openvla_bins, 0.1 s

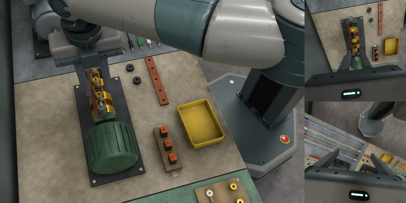R 53 -513 753, -1 53 85, 52 73 -45, 128. L -127 -33 687, -1 54 84, 96 -22 16, 33. Camera 763, 2 -53 -85

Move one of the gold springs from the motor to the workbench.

128 128 128 128 128 128 255 128 131 133 128 128 128 66
